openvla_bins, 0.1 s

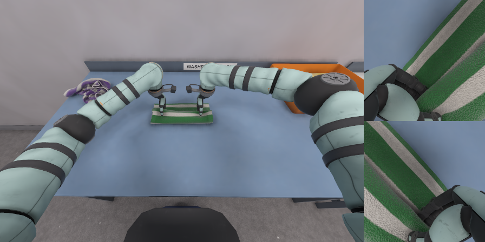R 89 -42 591, 0 92 39, 0 -39 92, 14, tips 13 26 104, 18 51 106, 4 52 105. L -95 -43 591, 0 92 39, 0 39 -92, 18, tips 12 -23 105, 18 -54 106, 3 -54 105. Base. Head 0 40. Camera 1278, 0 -60 -80

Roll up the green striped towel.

128 128 128 128 128 128 52 128 124 128 128 131 128 128 131 128 128 128 128 128 128 128 46 128 128 128 128 128 128 128 128 128 128 128 128 128 128
